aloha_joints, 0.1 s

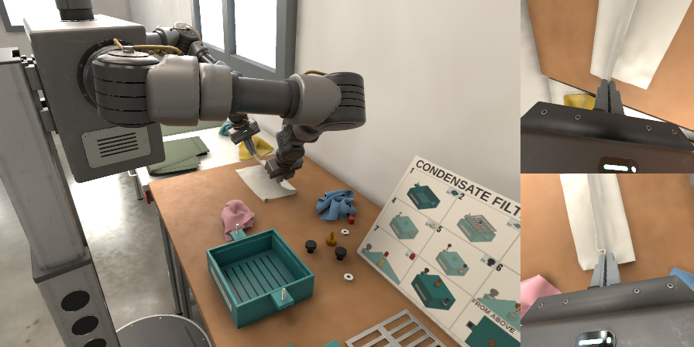R joints 84 21 -121 95 -24 -11 -105, 543 -34 894, 21 50 -84, 97 -17 14, 2. L joints 89 26 -122 96 -47 -22 57, 581 198 896, 34 -5 -94, -93 16 -34, 2. Torso joints 831. Base. Camera -50 -816 1454, 48 73 -48, 83 -55 0
[1.553, 0.450, -2.131, 1.681, -0.825, -0.378, 1.003, 0.02, 1.458, 0.359, -2.104, 1.659, -0.421, -0.189, -1.828, 0.02, 0.831, 0.000, 0.000, 0.000]

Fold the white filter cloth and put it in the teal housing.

[1.522, 0.470, -2.140, 1.728, -0.810, -0.435, 1.011, 0.00, 1.427, 0.355, -2.108, 1.677, -0.416, -0.211, -1.820, 0.04, 0.831, 0.000, 0.000, 0.000]
